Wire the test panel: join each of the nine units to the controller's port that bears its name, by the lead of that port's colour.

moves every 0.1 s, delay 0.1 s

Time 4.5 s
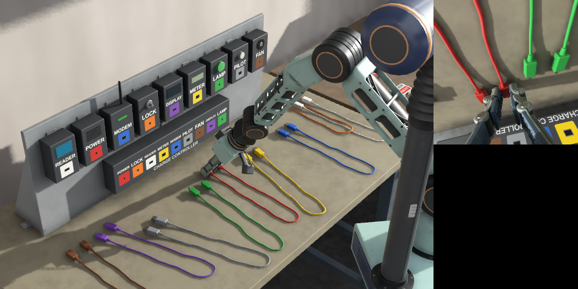C536 R495799635459582539432500427015e565672569

hold
hold
R502491498
R502481494
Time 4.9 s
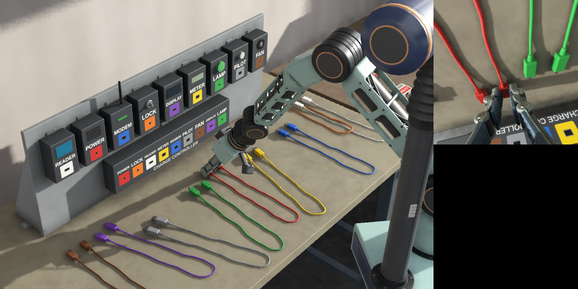C536 R496798635459582539432500427015e566671569

R495478487
R484480481
R472484474500499500500
R465489470
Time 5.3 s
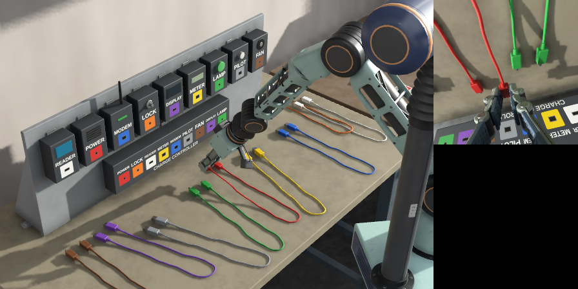C536 R491789628458582539432500427015e568667563

R462492468
R460492467
R460491467500499501500
R460491467
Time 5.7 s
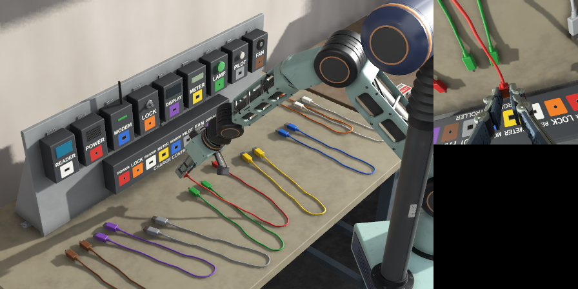C536 R473785612458582539433500426015e561669554

R461491468
R462492469
R464494477
R469497487501499501500
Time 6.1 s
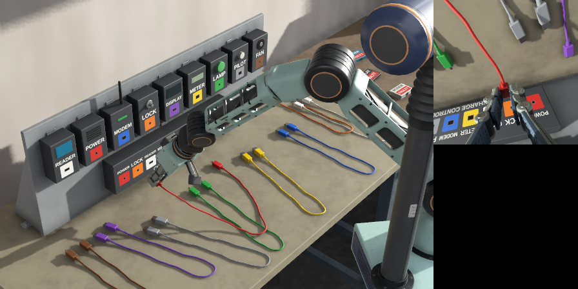C536 R458782600458582538433500426015e555674548

R476500498
R484502506
R492502507
hold
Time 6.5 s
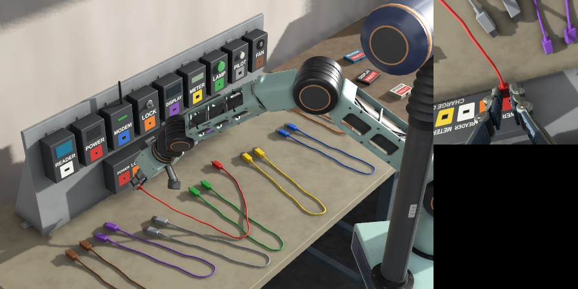C536 R449782600457582539433500425015e551680550

hold
hold
hold
R499499500499500500500
